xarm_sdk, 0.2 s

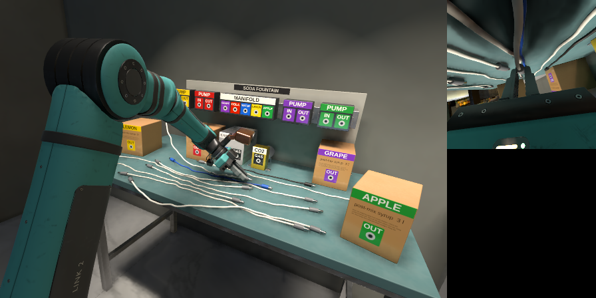R 826 -143 820, 5 -78 -63, 99 -2 11, 13. Base. Camera 8 -289 1198, 91 26 -31, 30 -95 6
arm.set_servo_cartesian([825.6, -143.2, 819.7, 170.2, 50.5, 81.2])
arm.set_gripper_position(103)
base.move(0.0, 0.0, 0.0)

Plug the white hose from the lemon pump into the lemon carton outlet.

arm.set_servo_cartesian([803.9, -74.9, 836.9, 165.5, 50.3, 87.8])
arm.set_gripper_position(2)
base.move(-0.1, 0.0, 0.0)
